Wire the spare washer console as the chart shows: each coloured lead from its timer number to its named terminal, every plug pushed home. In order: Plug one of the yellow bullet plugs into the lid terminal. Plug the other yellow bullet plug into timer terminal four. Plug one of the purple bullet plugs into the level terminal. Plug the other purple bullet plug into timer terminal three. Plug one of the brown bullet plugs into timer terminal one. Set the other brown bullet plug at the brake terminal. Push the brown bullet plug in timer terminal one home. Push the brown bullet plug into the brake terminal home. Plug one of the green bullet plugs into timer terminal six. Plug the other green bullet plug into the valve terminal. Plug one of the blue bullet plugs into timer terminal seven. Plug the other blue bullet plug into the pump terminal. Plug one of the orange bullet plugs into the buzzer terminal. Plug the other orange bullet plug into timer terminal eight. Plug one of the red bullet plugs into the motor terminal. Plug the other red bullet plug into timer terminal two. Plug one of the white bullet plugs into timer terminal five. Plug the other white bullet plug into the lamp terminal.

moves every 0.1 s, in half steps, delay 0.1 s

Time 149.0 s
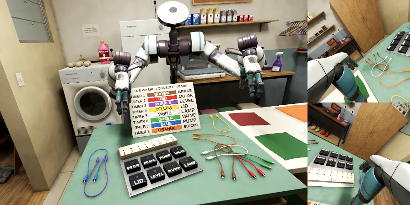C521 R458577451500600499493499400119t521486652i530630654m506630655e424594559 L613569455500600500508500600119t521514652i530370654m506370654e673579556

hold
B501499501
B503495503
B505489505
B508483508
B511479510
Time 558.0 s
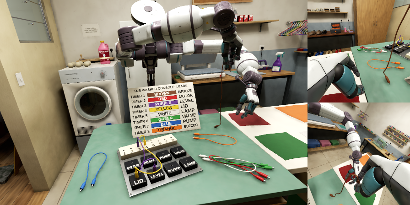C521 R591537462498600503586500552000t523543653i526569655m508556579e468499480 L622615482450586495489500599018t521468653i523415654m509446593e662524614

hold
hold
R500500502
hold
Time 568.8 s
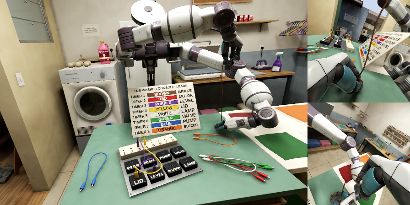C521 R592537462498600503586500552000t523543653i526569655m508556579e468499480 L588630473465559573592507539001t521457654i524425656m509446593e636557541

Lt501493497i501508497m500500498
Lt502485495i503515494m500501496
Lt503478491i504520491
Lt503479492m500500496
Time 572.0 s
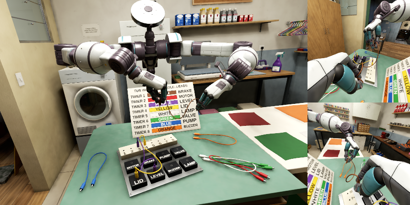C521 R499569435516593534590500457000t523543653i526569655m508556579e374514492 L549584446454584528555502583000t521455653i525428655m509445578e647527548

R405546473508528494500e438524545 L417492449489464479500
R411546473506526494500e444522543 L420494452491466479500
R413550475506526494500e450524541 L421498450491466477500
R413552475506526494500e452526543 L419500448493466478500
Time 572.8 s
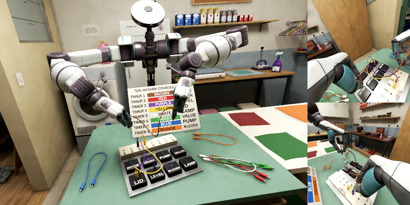C521 R460593424538586533565500424000t523543653i526569655m508556579e351525511 L515583423476597502507500600000t522455653i525428655m509445578e621506517

R468586492502510498500e495536510 L450502467499478484500
R490572497e504530500 L469502478499486488500
R502552500 L487502489500492494500e473504483
R506532502
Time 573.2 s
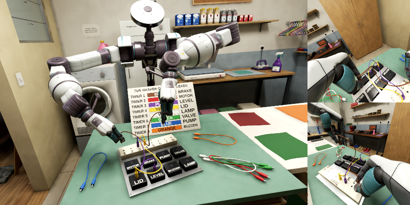C521 R452611421543585531559500419000t523543653i526569655m508556579e350534513 L504582415488599499490500599000t522455653i525428655m509445578e603502504

R502520502
R500510500 L500500502498500500500
R498506500
hold
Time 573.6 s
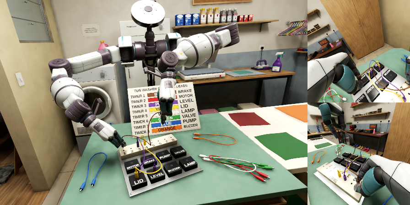C521 R452615421543585531559500419000t523543653i526569655m508556579e351536513 L504582415488599498489500599000t522455653i525428655m509445578e603503504

hold
Lt506479493i502519493
hold
R500504502496500500500
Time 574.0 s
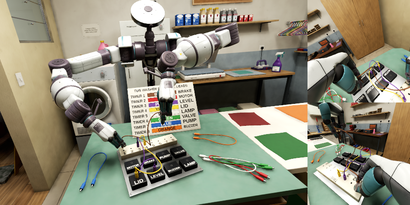C521 R452616421543585531559500419000t523543653i526569655m508556579e350536513 L504582415488599498489500599000t523455653i525428655m509445578e603503504

R500508502494500500500
R500512500
R502510498
R502512500
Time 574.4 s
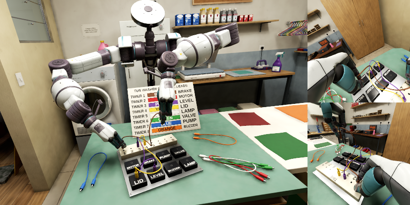C521 R452617421543586529559498419000t523543653i526569655m508556579e350537514 L504582415488599498489500599000t525454653i524428655m509445578e603503504

R500514500
Lt501480493
hold
hold
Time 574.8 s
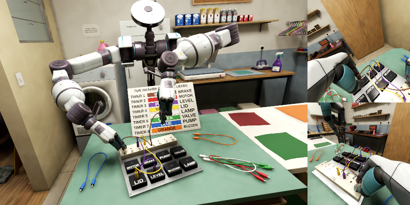C521 R453619421543586528559497419000t523543653i526569655m508556579e351538513 L504582415488599498489500599000t526454653i524428655m509445578e603503504

hold
hold
Rt505524491i503477490 Lt500480492i504520492
Rt505526490i503475489
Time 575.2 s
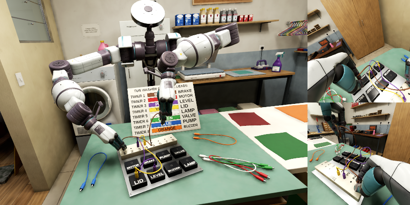C521 R453619421543586528559497419000t523543653i526569655m508556579e351538513 L504583415488599498489500599000t526454653i524428655m509445578e603503504

Rt505527490i503474489
Ri501474488
hold
hold
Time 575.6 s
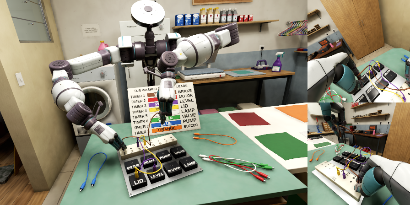C521 R453619421543586528559497419000t522544653i525569655m508556579e351538513 L504582415488599498489500599000t525454653i526427655m509445578e603503504

R498506502 Lt499481493i502521492
hold
R498510502
R500514502
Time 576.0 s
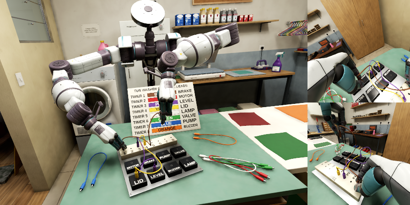C521 R453619421543586528559497419000t523544653i526569655m508556579e351538513 L504582415488599498489500599000t524454653i525427655m509445578e603503504

R500516502500500502500
R498518502
R498520502
R498524502
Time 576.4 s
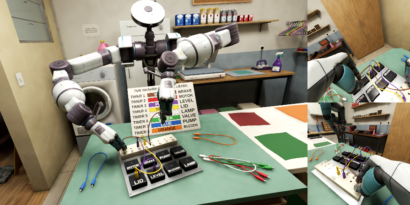C521 R453620421543586528559497419000t523543653i527569655m508556579e351539513 L504582415488599498489500599000t523454653i524427655m509445578e603503504

R498526502
R498520502
R498520504
hold
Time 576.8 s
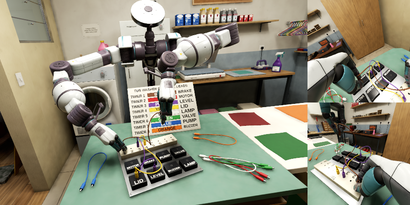C521 R453621421543586528559497419000t524544653i527569655m508556579e351539513 L504582415488599498489500599000t523454653i524427655m509445578e603503504

Rt501526490i503473488
hold
R496514502t499516494i501482493 L494500496
R496506502500502500500t500503499i501496499 L482500491
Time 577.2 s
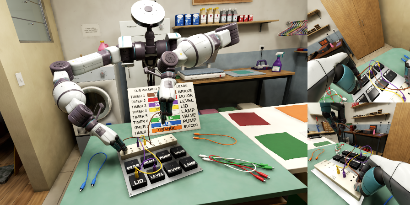C521 R453621421543586528559497419000t524545653i525569655m508556579e351540513 L504582416488599498489500599000t522454653i524427655m509445578e603503504

R496500502t501498500i502500500 L465504486
R494498500i502501500 L441508479e447504471
Rt501498500 L425520474e432510464
R496494500t500498500i500500499e500492500 L427550476500502500500e432528464
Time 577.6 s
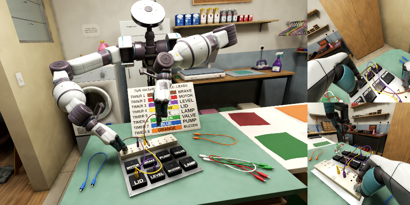C521 R453621421543586528558497419000t525543653i526571656m508556579e350539513 L497583413488599499489500599000t522454653i524427655m509445578e596504501

R496488498t500496500i500502499e498488500 L443580483e441548471
R494478494t499493501i499507499m500499505e496486502 L467598488e459558478
R490466493t498492501i498511499m500498509e494484504 L484600493e475558487
R486444491t498495500i497509499m500498509e490476507 L496588500e486550493
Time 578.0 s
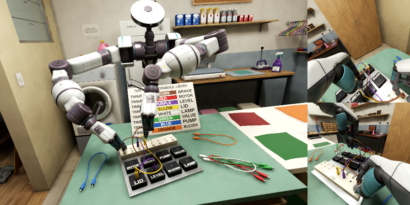C521 R452618421543586528558497419006t524539653i526575655m508556580e350537514 L484598409488599499490499599000t522454653i524427655m509445578e583512494

R481422487t498498500i498503500m500500507e487466509 L500564500
R473406487500502500500m500500505e483460513 L502548502
R467396484500506500500e479456517 L500534502
R461392482500514500500m500500503e475452525 L500520502
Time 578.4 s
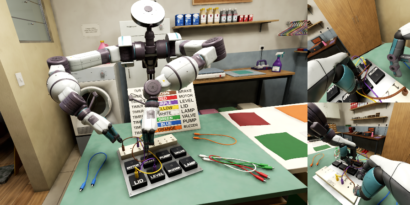C521 R448603418543586527557497418014t522534653i523583654m508554590e347530516 L484613408488599499490500599000t522454653i524427655m509445578e581521493

R453408485502526502500e470452534 L500512500
R448440491504542502500e466452544
R448478497504552502500
R454520502502552504500
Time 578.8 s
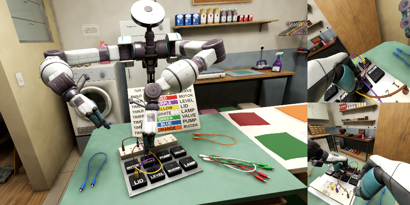C521 R438583415547586519540498408014t522534653i523582655m508554593e341520523 L484615408488599499490500599000t522454653i524427655m509445578e581522493

R466544500502542502500 L500500500
R484548499500524500500
R496540500
R502522500500500502500
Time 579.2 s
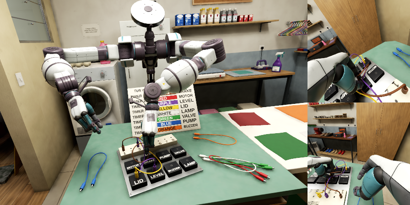C521 R431589414550586505511500401014t522534653i523582655m508554593e336517529 L484616409488599499490500599000t522454653i524427655m509445578e581522493

hold
hold
hold
L494498504496500498500
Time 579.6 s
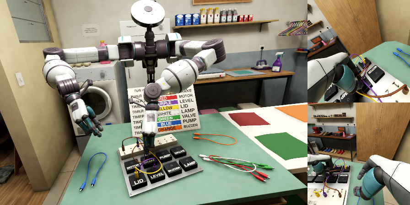C521 R431592414550587505511500401014t522534653i523582655m508554593e337518529 L484615408488599499490500599000t522454653i524427655m509445578e581522493

L488496505492500498500
L482498505492500500500
L482506505
L488512503
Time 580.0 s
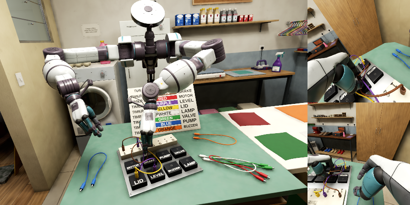C521 R431592414550587505511500401014t522534653i523582655m508554593e337518529 L482615409489599494490504599000t522454653i524427655m509445578e580522493

L496516500
L500516500
L504514500
L508508500t500481493i503522492
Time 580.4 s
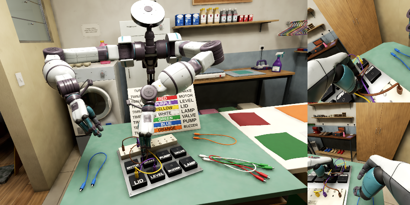C521 R431592414550587505511500401014t522534653i523582655m508554593e337518529 L480618409489599494490505599000t522454653i524427655m509445578e579525492

L514502499t501480493i503521492
L516500499e510492503
L518500499
L512500499
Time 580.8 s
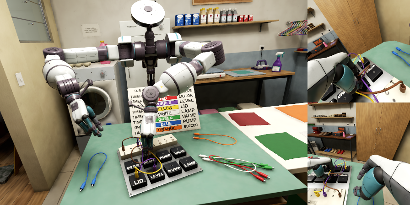C521 R431592414550587505511500401014t522534653i523582655m508554593e337518529 L483619409488599494490505599000t521454653i524427655m509445578e580525493

hold
L502500500
hold
hold
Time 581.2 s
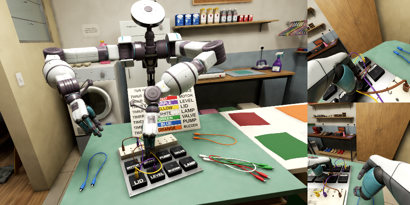C521 R431592414550587505511500401014t522534653i523582655m508554593e337518529 L484619409488599494490505599000t520454653i524427655m509445578e582524493

hold
L498504500498500496500
L498506502494500492500
L498512502496500492500
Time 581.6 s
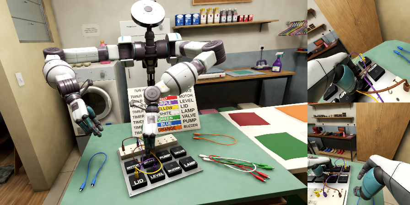C521 R431592414550587505511500401014t522534653i523582655m508554593e337518529 L484619409490599493490506599000t520454653i524427655m509445578e581524493

L498514500
L500512500
hold
hold
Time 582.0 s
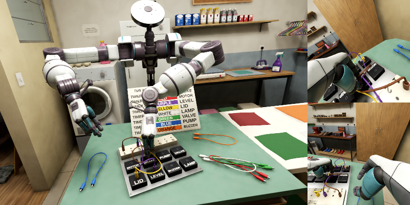C521 R431592414550587505511500401014t522534653i523582655m508554593e337518529 L484620409493599492490508599000t520454653i524427655m509445578e579525492

hold
Lt504478492i504524491
Lt504476491i505526490
hold
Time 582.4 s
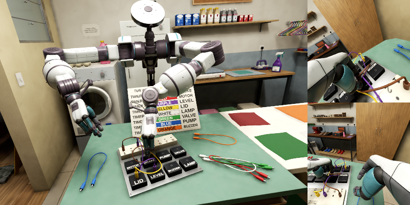C521 R431592414550587505511500401014t522534653i523582655m508554593e337518529 L484620409493599492490508599000t520454653i524428655m509445578e579525492

Li503526489
Lt506477491
Lt508479492
hold
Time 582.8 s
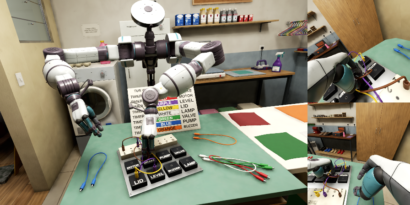C521 R431592414550587505511500401014t522534653i523582655m508554593e337518529 L484621409493599492490507599000t513448650i535433654m509445578e579525492

hold
R500500500 L502504500
L502506500
L502508500
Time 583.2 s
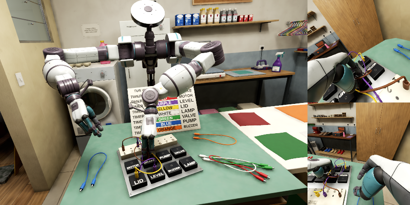C521 R431592414550587505511500401014t522534653i523582655m508554593e337518529 L484621409493599492490507599000t512447650i535433654m509445578e579526492

L502510500
L502510500
hold
hold
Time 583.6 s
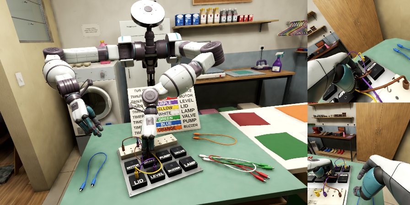C521 R431592415550587505511500401014t522534653i523582655m508554593e337518529 L484621409493599492490508599000t512446649i535434654m509445578e579526492

L502510500
L502514500
L502518500
L502520500
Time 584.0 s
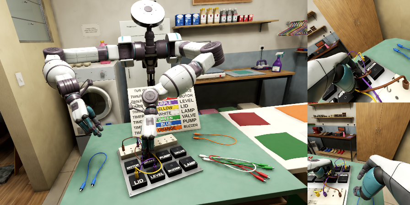C521 R431592415550587505511500401014t522534653i523582655m508554593e337518529 L484622409493599492490508599000t511445649i535435653m509445578e579526492

L504522498i494517492
L504522498
L506520496t514490497
L502502498500500500500t518489498i501512494
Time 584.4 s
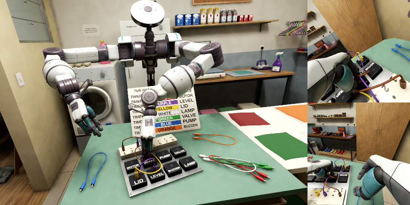C521 R430592415550587505511500401014t522534653i523582655m508554593e337518529 L482623409492599491491508599000t503441646i527443650m509444578e578528492

R504502498
Li501503499
Lt510496499i499497502m500500501
Lt509501502i498494504m500500502
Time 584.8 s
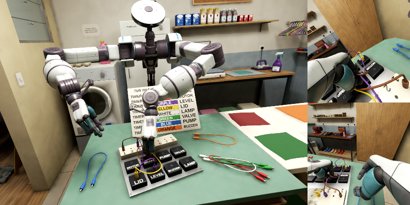C521 R432592414550587505511500401014t522534653i523582655m508554593e337518529 L484623409492599491490508599000t514438647i529451647m509444578e579528493

L496502500t508505503i497490505m500501503
Lt508509504i497487505m500501505
Li498488505m500501506
Lt509507504m500501506
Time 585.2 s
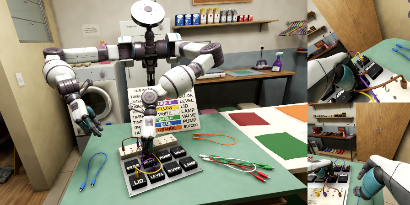C521 R431592415550587505511500401014t522534653i523582655m508554593e337518529 L483623409492599491490508599000t512440648i528448648m509445581e579528492

hold
Lm500500503
Lm500500503
hold
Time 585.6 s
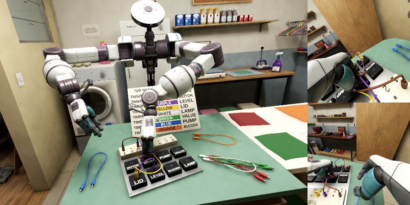C521 R431592415550587505511500401014t522534653i523582655m508554593e337518529 L483623409492599491490508599000t512440648i528447649m509446585e579528492

hold
L500500500t508508504i497488505m500500503
L498498500t507515505i497481506
L498496500t506523505i496475506
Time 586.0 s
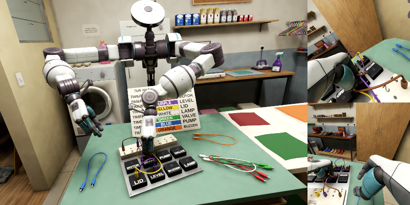C521 R431592414550587505511500401014t522534653i523582655m508554593e337518529 L483623409492599491490508599000t512440648i527447649m509446586e579528492

L500494500t506524504i496473505m500500503
L500492498t507520503i496472504m499500505
L500494498t505509501i497481501m499500506
L500494500i497486501
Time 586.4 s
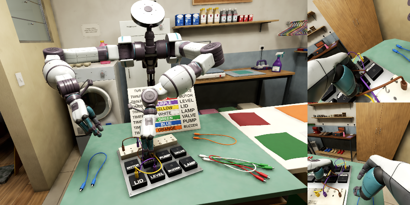C521 R431592414550587505511500401014t522534653i523582655m508554593e337518529 L483621409492599491491508599012t518465653i523419654m508446592e579527492

L500494500i498491500m500500502
L500494500
L500494500t500496500i499497500m500500498
Lt500489498i501510499m500501496
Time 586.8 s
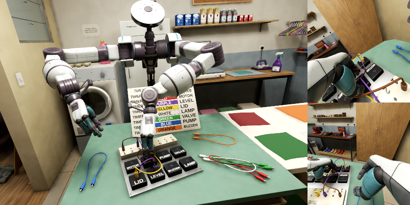C521 R431592414550587505511500401014t522534653i523582655m508554593e337518529 L483620409492599491491508599020t522467653i522409655m508445596e579526492

Lt501481495i503520496
Lt502476492i504526493m500501496
Lt500510502i500499501m500499501
Lt499518504i498488504
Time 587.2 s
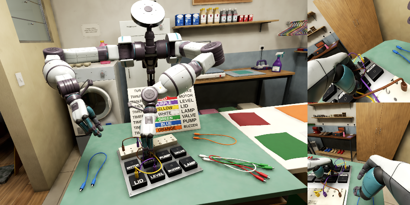C521 R431592414550587505511500401014t522534653i523582655m508554593e337518529 L483620409492599491491508599000t523447648i525430650m509446590e579526492

Li498484505m500499503
Li498491502m500500502
Li500499500m500500501
Li500503499m500500499
